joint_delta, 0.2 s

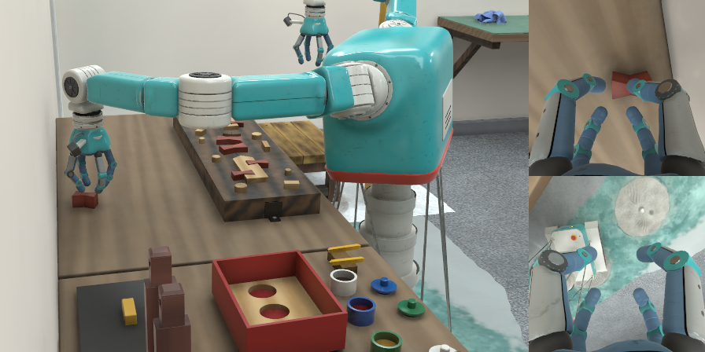R joints 105 107 -80 131 -65 93 8, 342 -382 181, -1 -1 -100, -79 -61 2, 60, tips 0 -36 123, 36 0 123, 0 37 123, -37 0 124. L joints 76 72 -68 73 -86 87 76, 570 463 50, 0 0 -100, 51 86 -1, 35, tips 0 24 123, 25 0 123, 0 -25 123, -25 0 123. Torso joints 314. Base. Camera -213 1623 599, 31 -88 -36, -94 -34 3

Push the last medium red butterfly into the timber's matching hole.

R500500500500500500500499t500500500i501500501m500500500r500500500 L484491497489493480495487t500493498i490500497m500510497r510500497 B500500500
